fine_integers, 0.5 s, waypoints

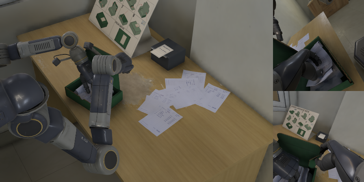R 543 -62 161, 16 42 -89, 98 0 17, 7, tips 14 39 122, 23 61 125, 7 61 124, -10 42 56, -22 41 51. L 487 37 17, 0 1 -100, -3 100 1, 15, tips 16 -33 124, 23 -64 125, 6 -63 124, -10 -41 65, -21 -39 58. Base. Camera -221 -884 1060, 54 51 -67, 68 -73 0
54292,-6210,16082,-20028,-20803,-6317,693,1383,3908,12182,2317,6093,12451,692,6110,12379,-979,4181,5601,-2180,4141,5067,48688,3740,1741,-548,31402,127,1548,1576,-3256,12351,2318,-6350,12461,610,-6259,12450,-956,-4087,6451,-2094,-3941,5848,0,0,0

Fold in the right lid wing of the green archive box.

53905,-12310,19094,-20026,-20800,-6323,3359,1517,2301,12413,2415,7114,12518,646,7180,12504,-977,4058,6182,-2153,3982,5733,48648,3986,1165,-557,31428,330,1950,1552,-2965,12421,2345,-6418,12476,621,-6333,12465,-958,-4087,6450,-2067,-3944,5865,-1,-7,0
